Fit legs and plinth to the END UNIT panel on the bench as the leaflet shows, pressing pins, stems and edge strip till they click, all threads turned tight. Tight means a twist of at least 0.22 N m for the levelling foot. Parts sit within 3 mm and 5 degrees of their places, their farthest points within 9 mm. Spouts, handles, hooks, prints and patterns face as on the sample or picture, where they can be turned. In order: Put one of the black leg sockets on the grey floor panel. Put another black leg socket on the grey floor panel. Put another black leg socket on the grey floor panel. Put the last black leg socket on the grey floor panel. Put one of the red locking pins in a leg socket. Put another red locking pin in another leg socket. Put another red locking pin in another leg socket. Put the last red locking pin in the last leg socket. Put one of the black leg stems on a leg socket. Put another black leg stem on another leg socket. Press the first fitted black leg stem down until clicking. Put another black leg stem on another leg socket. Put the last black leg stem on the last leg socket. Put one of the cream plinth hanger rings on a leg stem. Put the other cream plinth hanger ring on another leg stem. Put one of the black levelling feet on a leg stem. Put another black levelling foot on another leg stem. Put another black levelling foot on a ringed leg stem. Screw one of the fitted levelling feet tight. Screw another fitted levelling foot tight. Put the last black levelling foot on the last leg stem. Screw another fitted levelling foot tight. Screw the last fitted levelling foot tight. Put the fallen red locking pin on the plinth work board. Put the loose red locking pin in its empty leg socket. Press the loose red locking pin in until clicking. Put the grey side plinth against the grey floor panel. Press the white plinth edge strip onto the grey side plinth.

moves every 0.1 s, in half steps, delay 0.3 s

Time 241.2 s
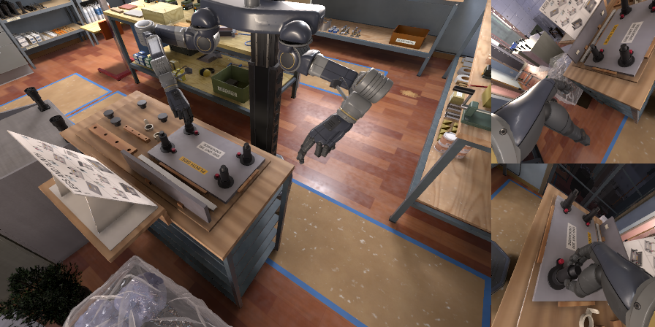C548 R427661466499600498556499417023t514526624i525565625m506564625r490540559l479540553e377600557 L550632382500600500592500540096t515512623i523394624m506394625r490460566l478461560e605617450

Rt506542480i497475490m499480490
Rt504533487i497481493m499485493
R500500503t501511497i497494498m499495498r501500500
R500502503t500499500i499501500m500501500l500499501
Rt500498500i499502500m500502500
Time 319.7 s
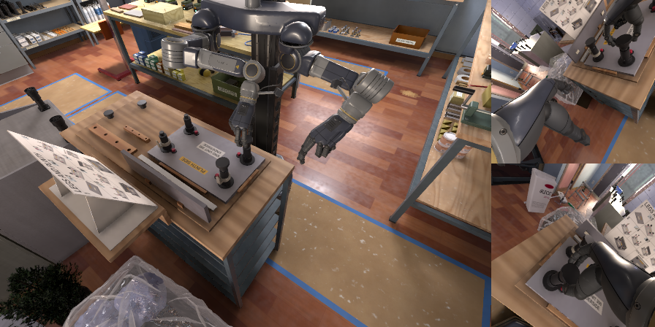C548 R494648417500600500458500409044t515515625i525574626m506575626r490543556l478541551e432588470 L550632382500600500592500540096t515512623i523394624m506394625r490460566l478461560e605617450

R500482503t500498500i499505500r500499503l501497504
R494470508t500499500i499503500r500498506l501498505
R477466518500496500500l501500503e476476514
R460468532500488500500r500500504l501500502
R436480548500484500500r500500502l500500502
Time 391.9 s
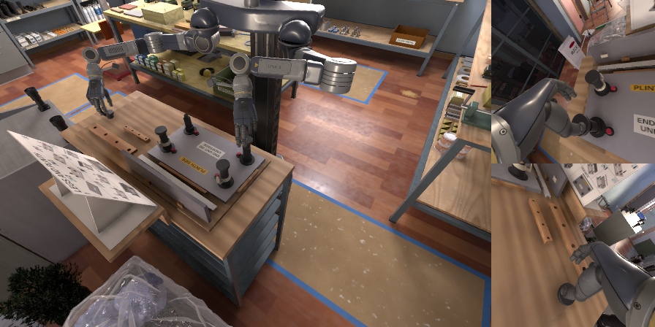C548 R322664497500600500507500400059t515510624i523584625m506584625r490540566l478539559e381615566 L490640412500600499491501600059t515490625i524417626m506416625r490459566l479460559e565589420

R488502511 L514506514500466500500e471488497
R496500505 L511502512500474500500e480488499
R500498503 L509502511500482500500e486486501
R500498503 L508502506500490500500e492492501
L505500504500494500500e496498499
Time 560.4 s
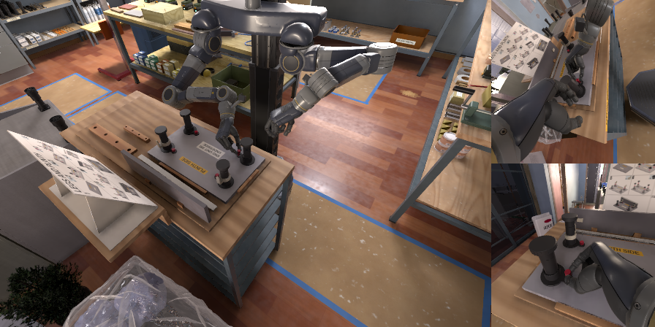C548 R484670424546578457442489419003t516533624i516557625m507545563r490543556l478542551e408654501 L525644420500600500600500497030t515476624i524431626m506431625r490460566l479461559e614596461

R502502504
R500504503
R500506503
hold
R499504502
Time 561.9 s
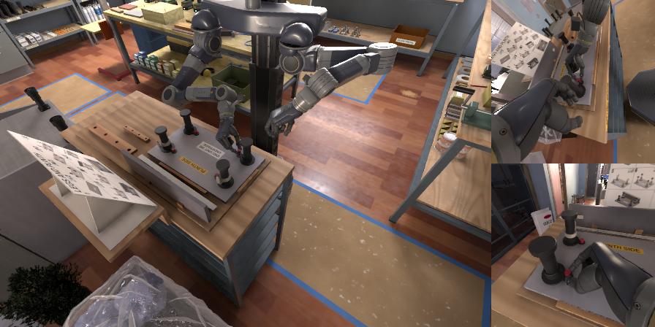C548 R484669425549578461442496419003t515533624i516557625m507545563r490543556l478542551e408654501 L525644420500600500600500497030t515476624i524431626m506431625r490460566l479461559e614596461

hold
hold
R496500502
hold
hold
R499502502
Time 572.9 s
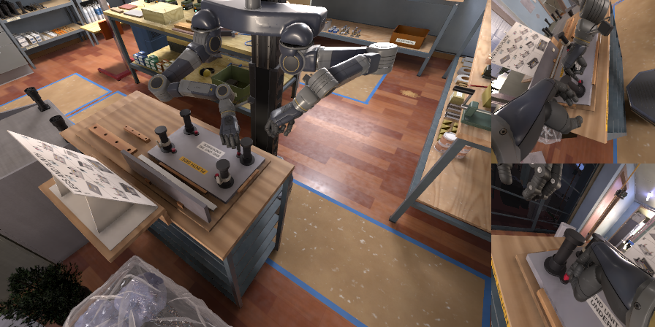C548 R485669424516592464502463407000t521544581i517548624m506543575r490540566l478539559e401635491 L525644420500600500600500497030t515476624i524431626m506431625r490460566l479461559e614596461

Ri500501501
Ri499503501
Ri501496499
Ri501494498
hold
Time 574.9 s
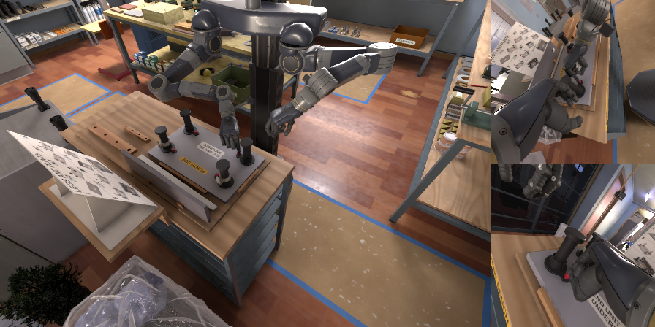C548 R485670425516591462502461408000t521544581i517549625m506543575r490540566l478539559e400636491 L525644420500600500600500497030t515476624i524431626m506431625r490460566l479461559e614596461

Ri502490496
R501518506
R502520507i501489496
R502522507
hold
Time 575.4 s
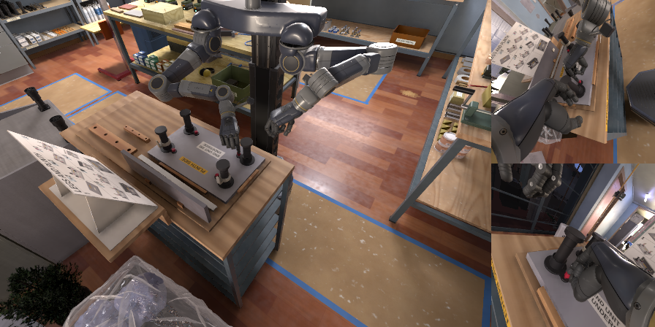C548 R485670425516591462502461408000t521544581i518550625m506543575r490540566l478539559e400636492 L525644420500600500600500497030t515476624i524431626m506431625r490460566l479461559e614596461

Ri502487495
Ri502486494
hold
R499522507i503485494
Ri503486494
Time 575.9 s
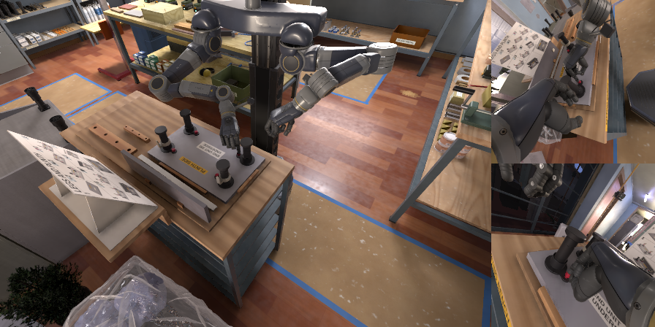C548 R485670425516591462502461408000t521544581i517551625m506543575r490540566l478539559e400636492 L525644420500600500600500497030t515476624i524431626m506431625r490460566l479461559e614596461

R499526507
R501526508i501485494
hold
Ri497486493
hold
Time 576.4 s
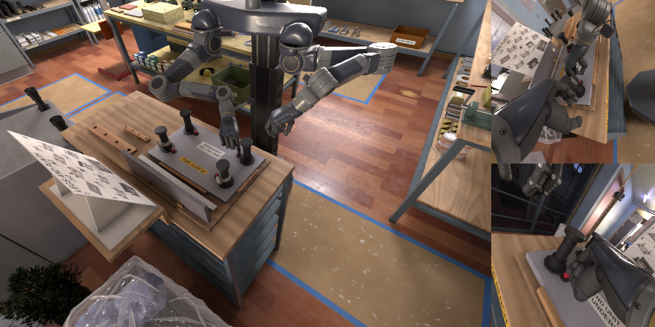C548 R485670424516591461502460408000t521544581i521549625m506543575r490540566l478539559e400637492 L525644420500600500600500497030t515476624i524431626m506431625r490460566l479461559e614596461

hold
R499516507i500487494
R498512506i500489495
R495508503
R496506502i503489495
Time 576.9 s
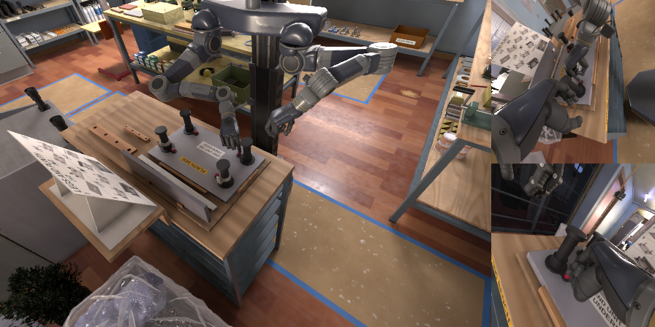C548 R485671425517591462502461408000t521544581i520546624m506543575r490540566l478539559e400637492 L526644420500600500600500497030t515476624i524431626m506431625r490460566l479461559e614596461

R496502502
R497498503
Ri502493496
Ri500499500
Rt500501500i499505503
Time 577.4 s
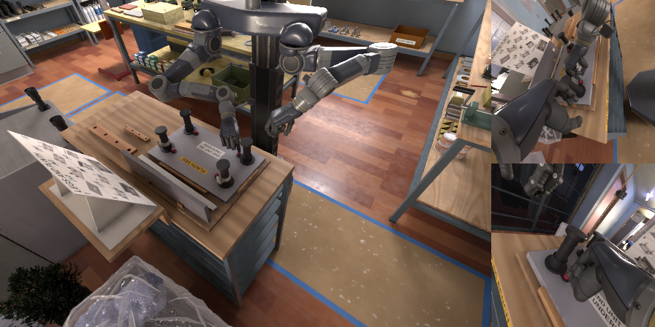C548 R485670425516592463502462407000t521544581i519540622m506543575r490540566l478539559e401636491 L525644420500600500600500497030t515476624i524431626m506431625r490460566l479461559e614596461

Ri499507503
R500498503i499507502
R499492504502502501500
R498484506504506501500i499505502
R494478508507508504500i500502501
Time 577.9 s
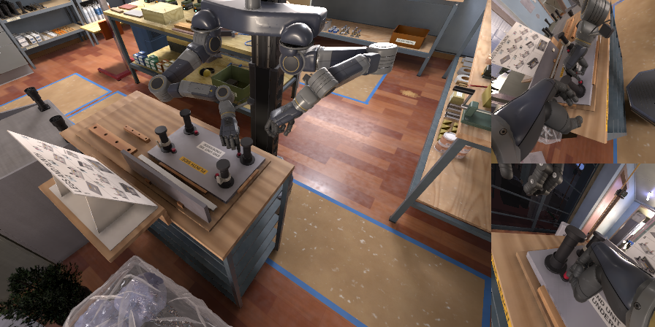C548 R485670425516592464502463407000t521543581i518543623m506543575r490540566l478539559e401636491 L525644420500600500600500497030t515476624i524431626m506431625r490460566l479461559e614596461

R488474511508510506500i500502501e504476480
R473470514512514507500i500501500e501470483
R460468516515518510500e496470486
R455468517515518510500e496470489
R455470517515518510500
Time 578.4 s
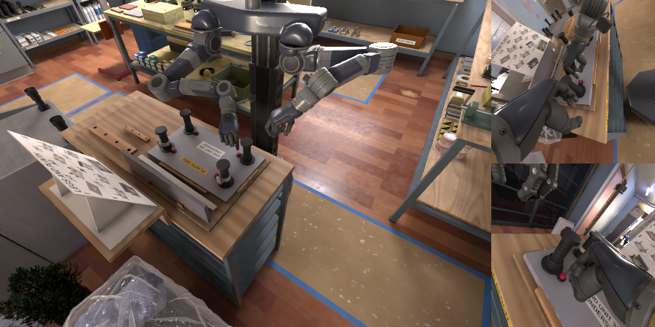C548 R484666426511594467498467406000t521544581i518547624m506543575r490540566l478539559e402633488 L525644420500600500600500497030t515476624i524431626m506431625r490460566l479461559e614596461

R463476513512514507500i499502501
R477484509509510505500
R486490507506506502500
R491494505503504503500
R493496505
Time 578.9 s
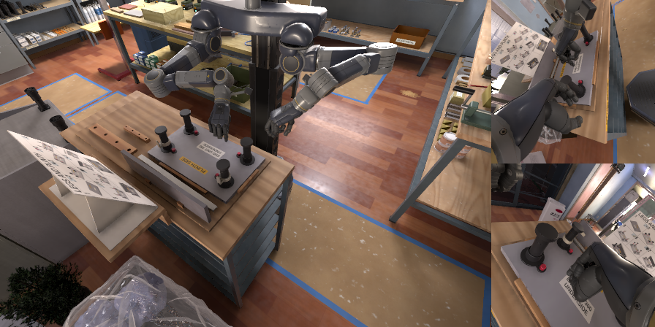C548 R472658430499598479485479403000t521544580i518546624m506543575r490540566l478539559e401626486 L525644420500600500600500497030t515476624i524431626m506431625r490460566l479461559e614596461

R497496503
hold
hold
R497500503500502500500
hold
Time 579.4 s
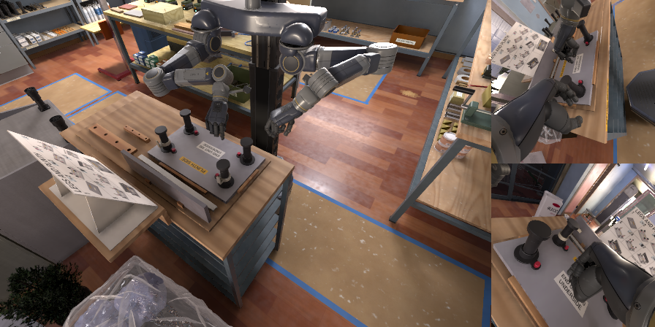C548 R470657431497598482482482403000t521544580i517548625m506543575r490540566l478539559e401625485 L525644420500600500600500497030t515476624i524431626m506431625r490460566l479461559e614596461

R500500503500500500500
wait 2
Rt500500502i500503501
Rt499498517i499517504m500501511
Rt497481538i501532505m499512533
Rt495458540i504546500m499542546
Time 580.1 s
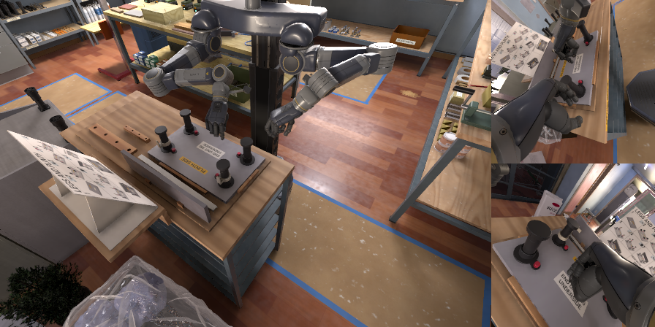C548 R470657431497598483481482403000t521544581i517548625m506543575r490540566l478539559e401625485 L525644420500600500600500497030t515476624i524431626m506431625r490460566l479461559e614596461

Rt495448524i505539497m500554537
Ri506526495m501548516l501500500
Rt499482497m501527502
Rt500494498m501511499
hold
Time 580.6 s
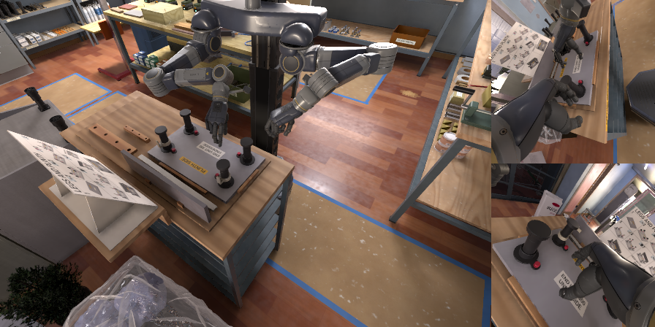C548 R470657431497598483481482403081t516498626i521599626m505589626r490540566l478539559e401625485 L525644420500600500600500497030t515476624i524431626m506431625r490460566l479461559e614596461

Ri500501500
R497498503t500509501i500493501m500496500 L497498503t500504500i500496500m500495500
R487496500500502500500t500517502i500484501m500488500 L486496501t500513500i500487500m500487500
R471490497501504498500t500516501m500488500 L472494500t500514500i500486500m500486500
R447484492501506498500t500513500i500489500m500488500e470490530 L444492498
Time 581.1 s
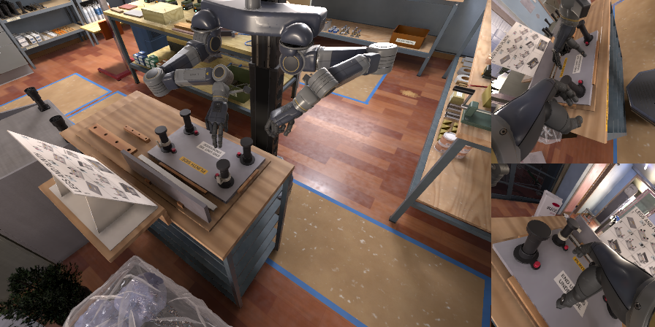C548 R470657431497598483481482403096t515488623i524606624m506606625r490540566l479539559e401625485 L525644420500600500600500497030t515476624i524431626m506431625r490460566l479461559e614596461

R425478487503510500500t500512500i500488500m500488500e459484539 L420490496
R409476484503512500500t500514500i500488500m500488500e457484548 L407492493
R403474482503512500500t500513500i500488500m500488500e461488550 L407494493499498502500
R400472482504514498500t500509500i500490500m500488500e463488550 L424496497e446490437
R402470483503514497500t500502500i500495500m500489500e469486547 L449498499e462512452
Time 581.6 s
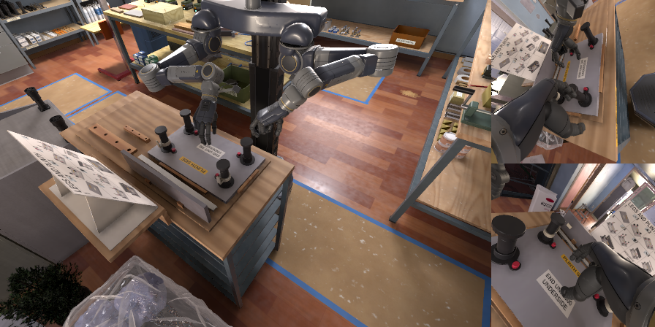C548 R456653428496599485475484404058t515512624i524583625m506587625r490540566l479539559e395623491 L511642419500600500600500497059t515490624i524416626m506416625r490460566l479461559e608592450

R402470483501514498500t500502500i500497500m500495500e474486544 L467498502e476516470
R402470483503514500500i500498500e479488537 L482498500
R402472483503514500500t500507499i500495499m500498499r500500499l500500499e484482528 L492498501
R403474482503514500500t500501500i500499500r500500501l501500500 L496500502
R406478481503512500500i500501500m500499500r500500501l500500501 L497498503
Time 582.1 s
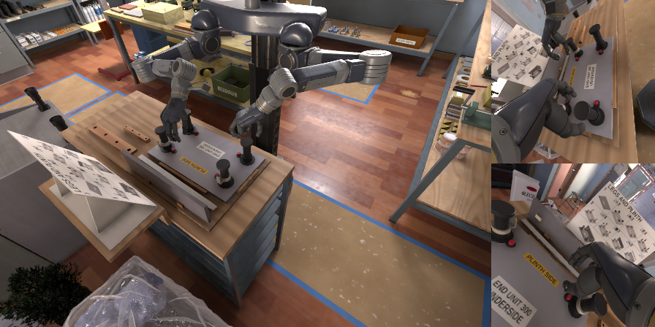C548 R429646423496599488463488408035t515522625i524571625m506572626r490540566l479539559e385619504 L495642417500600500600500498059t515490624i524416626m506416625r490460566l479461559e597591435

R410486482503510500500l500500501
R412504484501512498500
R409522484501514498500e497508513
R409530484501512498500e498506509
R413530485503512500500e500506503
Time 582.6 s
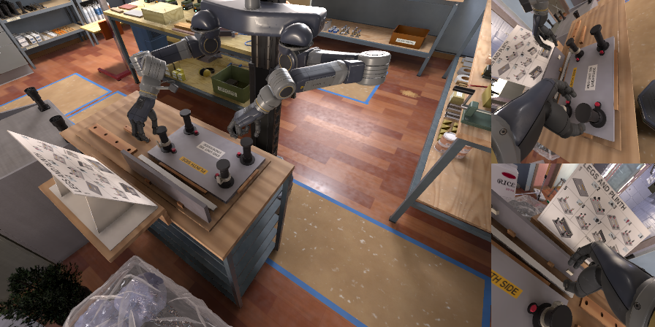C548 R403640417496600492452491413032t515524624i524570625m506571625r490540567l479539560e382616511 L494642417499600500600501498059t515490624i524416626m506416625r490460566l479461559e595591434

R432524488502510501500e501504498
R454516493500506500500
R471510497500504500500
R483504499
R493502499500502500500
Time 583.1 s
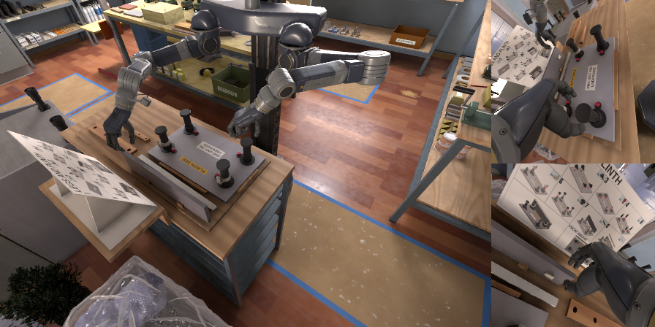C548 R381648413496600495443494418032t515523624i524570625m506571625r490540567l479539560e381617513 L494642417499600500600501498059t515490624i524416626m506416625r490460566l479461559e596591434

R497502500
hold
hold
hold
hold
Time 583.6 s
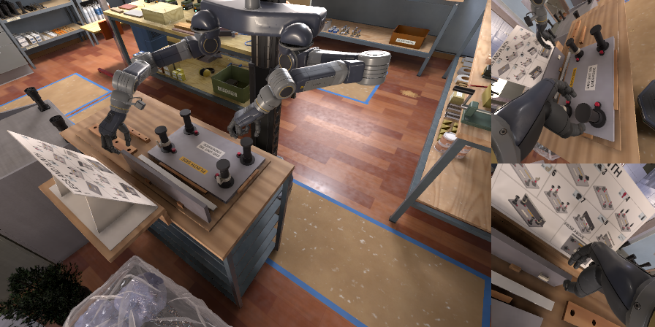C548 R377649412497600495441494419032t515523624i524570625m506571625r490540567l479539560e381618512 L494642417499600500600501498059t515490624i524416626m506416625r490460566l479461559e596591434

hold
R502498501
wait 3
L502506501t501496500i500501500m500501500
L502514501t501490500i500503500m500504500r500500499l500500499
L500520503t500496500i500501500m500501500r500499500l500501500
L499522502t500502500i500501500m500501500r500500501l500500501
L500522500r500500501l500500501
L502524501
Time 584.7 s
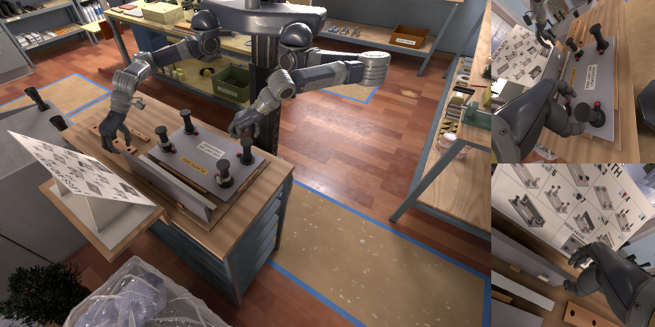C548 R377649412497600495441494419032t515523624i524570625m506571625r490540567l479539560e382618512 L494643417499600500600501498054t515486624i524417626m506417625r490460566l479461559e596592434

L502520501
L502516501e497498497
L502508501500498497500e495492496
Le494498495
L500498503500500500500
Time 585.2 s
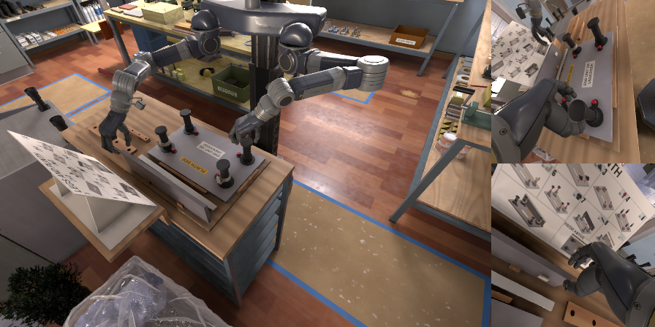C548 R377649412497600495441494419032t515523624i524570625m506571625r490540567l479539560e382618512 L494650417499600500600501498055t515488624i524418626m506418625r490460566l479461560e596595433

Lt500495500i500504500m500504500
Li500505500m500505500
Lt500495500i500505500m500505500
Lt500496500i500505500m500505500
Lt500496500i500506500m500505500
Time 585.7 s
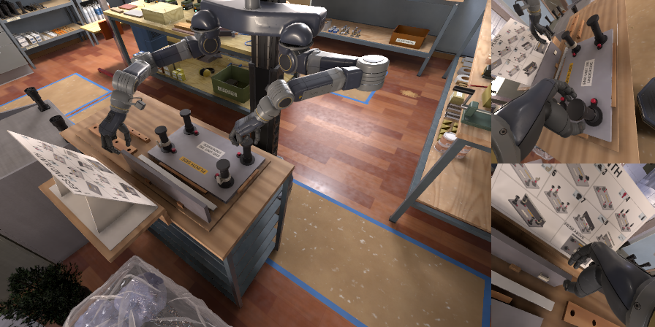C548 R377649412497600495441494419032t515523624i524570625m506571625r490540567l479539560e382618512 L494651417500600500600500498053t515487624i524419626m506419625r490460566l479461560e595594433

Lt500501500i500501500m500505500
Lt500496499i500502499m500501499r500500499
Lt501488498i499506499m500503499r500500497l500500498
Lt501481497i499509498m500506498l501500497
Lt501481497i499510499m500508498r500500497
Li499511498m500509498r500500497l501499497
Lr500500497
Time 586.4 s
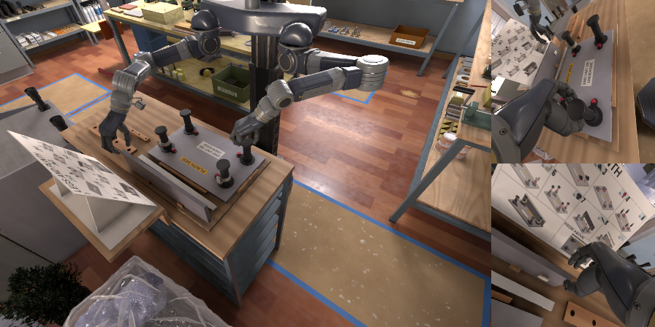C548 R377649412497600495441494419032t515523624i524570625m506571625r490540567l479539560e382618512 L494651417500600500600500498043t515483624i524425625m506426625r490460565l478461559e595594433

Lr500500497l501500498
Lt502481496r500500497l500500498
hold
L500498503500502500500r500499497l500500498
L500498503500514500500
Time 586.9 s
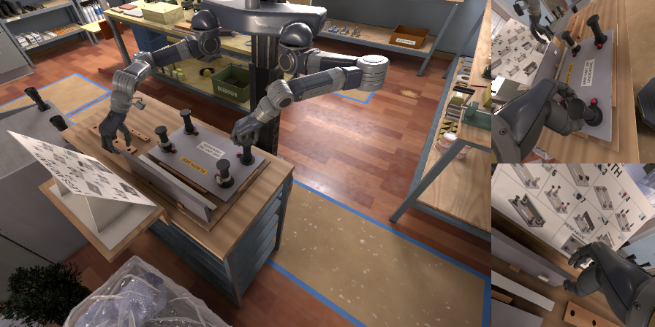C548 R377649412497600495441494419032t515523624i524570625m506571625r490540567l479539560e382618512 L494651417500600500600500499041t515482624i524425625m506426625r490460561l479460555e595594433

L500498503500524500500l500499498
L500498503499518502500
L500500503t498481496r499499499
L500500503500502500500
Lt496481496r500498499l500499499
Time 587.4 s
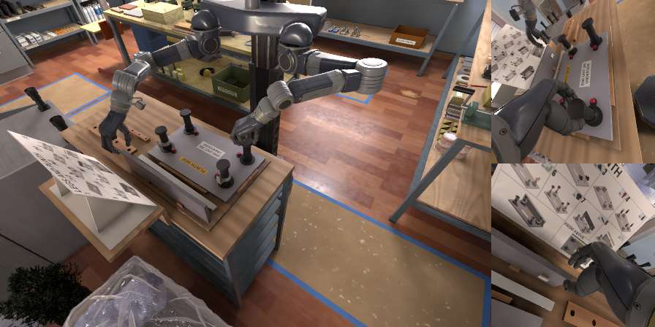C548 R377649412497600495441494419032t515523624i524570625m506571625r490540567l479539560e382618512 L494651417500600500599500489041t518482624i523425625m506427625r490459557l479460552e594597432

L500498503500502500500
R502498501 L500498503500508500500e492502494
L500500503500516500500t495481496e494506492
hold
hold
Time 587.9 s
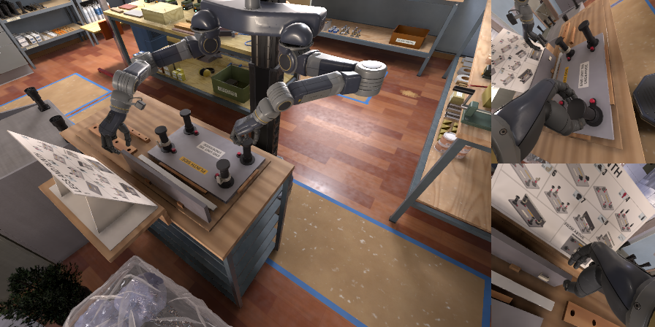C548 R377649412497600495441494419032t515523624i524570625m506571625r490540567l479539560e382618512 L494651417500600500599500486041t518482624i523425625m506427625r490457556l478459551e594598431

Lt493481496i500511498
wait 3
Lt492481496
L503500503
hold
hold
L502500501500500500500t493486497i500508499m501505499
L500500503500498500500t498495500i500503500m500502500
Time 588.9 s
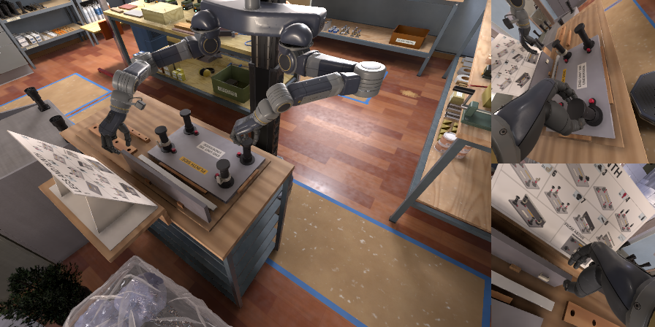C548 R377649412497600495441494419032t515523624i524570625m506571625r490540567l479539560e382618512 L494651417500600500598500481040t518481624i524425625m505427625r490457556l478458551e593598431

Lt500501500i500499500m500499500
Lt500502500i500498500m500498500
Lt500503500i500497500m500497500
L502500501t500504500i500496500m500496500
Lt499505500i500495500m501493500r500502504l500501503
Lt498504500r500501504
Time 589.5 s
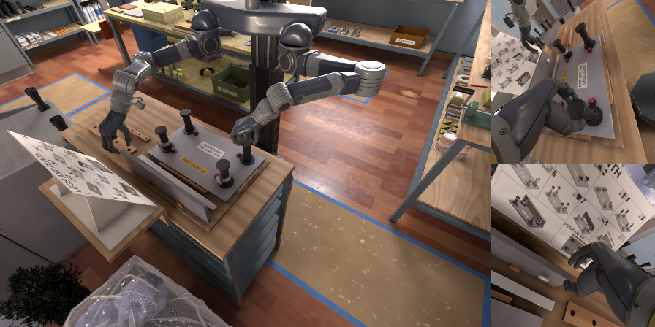C548 R377649412497600495441494419032t515523624i524570625m506571625r490540567l479539560e382618512 L494651417500600500598500482044t518483625i524423626m505425625r490457556l478458551e594598431

Lt498502500r500502507l501502506
Lt498501500l501501503
L500496503r499500504
L500486503r500500502l500500502
R502498501499500502500 L500474500500498500500t499496500i499504500m500504500r500500503l500501504
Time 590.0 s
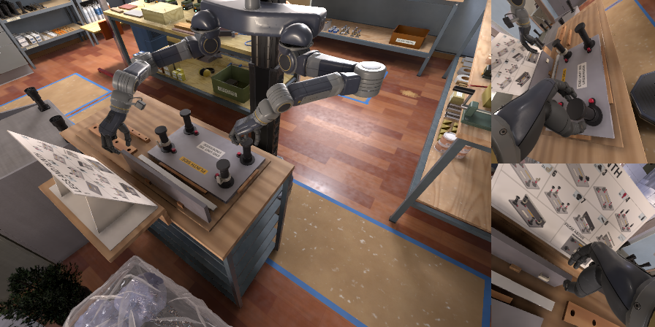C548 R377649412497600495441494419032t515523624i524570625m506571625r490540567l479539560e382618512 L494651417500600500598500482056t517489625i524418626m506418625r490459560l478460554e594598431

L495470493500496500500t499488500i499512500m500512500
L490470487500492500500i500511500r500500501
L485478474499488502500t500497499i500501499m500501499e485480490
L481484463499482502500t501491498i500504499m500504499r500500498l500499498
L480488462502480501500t500499500i500502500m500501500r499500500l500499500
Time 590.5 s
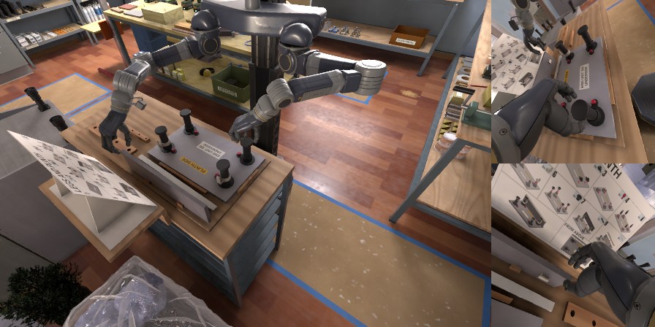C548 R377649412496600495441493419032t515523624i524570625m506571625r490540567l479539560e382618512 L494647416500600500599500483047t515485625i524422626m506423625r490460566l479461559e593597431

L480490462500478503500t501493499i500506499m500506499r500500499l501500499
R500498503 L475490455499476502500t501488498i499508499m500507499r500500497l501500497e474500481
L471488447499474502500t500498500i500501500m500501500r500500501l501500500e468506476
L473490454499478502500t499505501i500497501m500497501l500500502
L480494462499480502500r500500502l500500502
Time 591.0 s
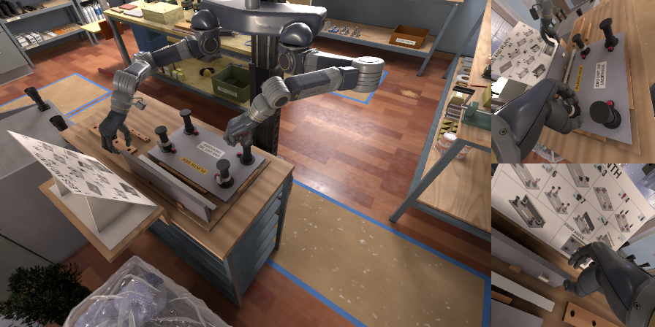C548 R377649412496600495441493419032t515523624i524570625m506571625r490540567l479539560e382618512 L489642406499600500600501499030t515476624i524430625m506430625r490460566l479461559e589592428

L478496458499476502500t500505501l500500501e473506483
L471498447499470502500e464508478
L466500438499466502500
L463502432497464503500
L461506431497462503500
